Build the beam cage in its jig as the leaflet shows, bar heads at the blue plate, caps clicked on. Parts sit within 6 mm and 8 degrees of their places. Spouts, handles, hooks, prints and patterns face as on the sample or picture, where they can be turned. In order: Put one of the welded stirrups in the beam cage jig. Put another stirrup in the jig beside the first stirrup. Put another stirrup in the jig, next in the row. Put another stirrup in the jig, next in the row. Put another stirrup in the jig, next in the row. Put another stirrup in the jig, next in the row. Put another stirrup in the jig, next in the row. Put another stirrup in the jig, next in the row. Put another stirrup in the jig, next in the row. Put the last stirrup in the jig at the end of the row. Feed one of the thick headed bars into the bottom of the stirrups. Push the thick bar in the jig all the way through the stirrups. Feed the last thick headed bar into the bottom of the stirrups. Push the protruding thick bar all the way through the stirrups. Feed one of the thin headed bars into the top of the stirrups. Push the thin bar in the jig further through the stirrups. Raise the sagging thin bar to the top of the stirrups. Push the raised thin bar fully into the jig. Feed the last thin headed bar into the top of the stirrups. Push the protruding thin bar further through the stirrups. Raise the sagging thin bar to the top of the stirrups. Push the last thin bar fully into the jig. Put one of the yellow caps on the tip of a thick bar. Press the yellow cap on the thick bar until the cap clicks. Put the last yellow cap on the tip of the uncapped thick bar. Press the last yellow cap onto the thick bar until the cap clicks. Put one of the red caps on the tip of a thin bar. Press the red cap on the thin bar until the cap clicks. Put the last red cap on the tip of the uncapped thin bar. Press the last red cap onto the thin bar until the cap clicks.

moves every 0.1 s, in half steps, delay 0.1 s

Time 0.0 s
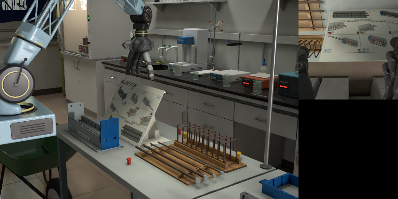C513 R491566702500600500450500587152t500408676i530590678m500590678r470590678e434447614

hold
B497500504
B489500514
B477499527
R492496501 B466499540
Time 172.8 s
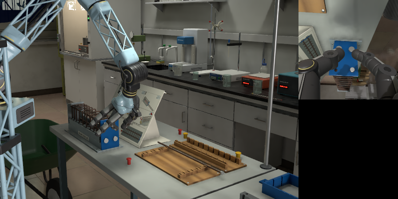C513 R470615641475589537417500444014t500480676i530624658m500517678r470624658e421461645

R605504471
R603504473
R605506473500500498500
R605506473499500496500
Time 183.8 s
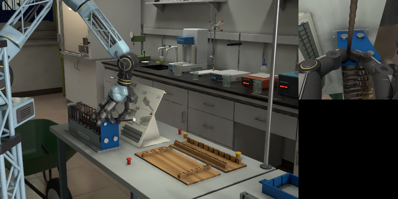C513 R461615667478597510415486449003t500486675i530600675m500512677r470600675e399461670

Rt500499500
Rm500500499
Rt500497499m500502499
Rt500494500i500508495m500506500r500508495
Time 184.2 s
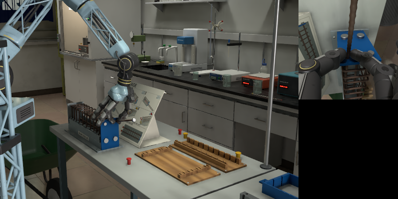C513 R461615667478597510415486449006t500484676i530600675m500514678r470600675e400461670

Rt500493500i500514491m500507500r500514491
Rt500496501i500515490m500505501r500519487
R500496498i500515489m500502500
R504480491i500512490r500512491
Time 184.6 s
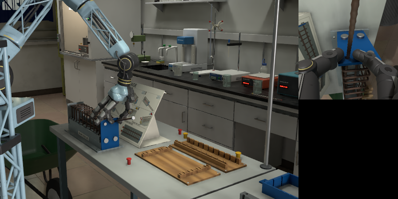C513 R461615667478597510415486449018t500479675i530611668m500520678r470612667e400461670

R513462481i500509493r500507494
R528446463i500506496r500505496
R541442446
R553450434502498502500
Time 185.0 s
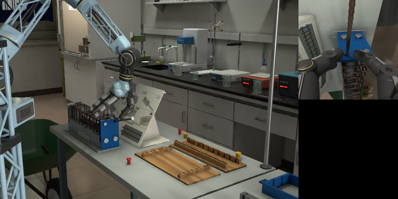C513 R466606661478597510415486449018t500478676i530625657m500520678r470624658e399457664

R562462426502496502500
R566468423502496502500i500501499
R563468422502498502500
R563468422502498502500
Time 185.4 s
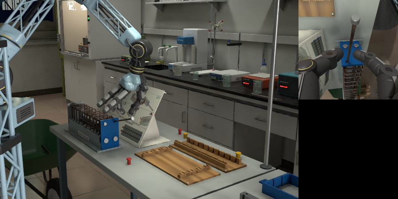C513 R479597645477597511417486447018t500478676i530623658m500520678r470625657e408458657

R562476426502498502500
R548506441
R530536462
R507542495500498500500
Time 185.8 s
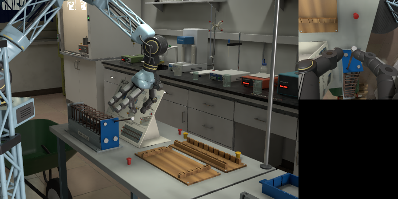C513 R490594632475596513417486445018t500478676i530623658m500520678r470624657e416461653

R487534521
R472528537
R467528544
R464528551
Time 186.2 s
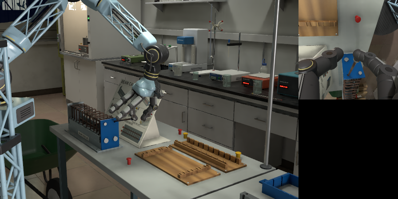C513 R488603636475596512418486445018t500478676i530623658m500520678r470624657e418465656

R463530553
R461528556
R462526558
R462522558
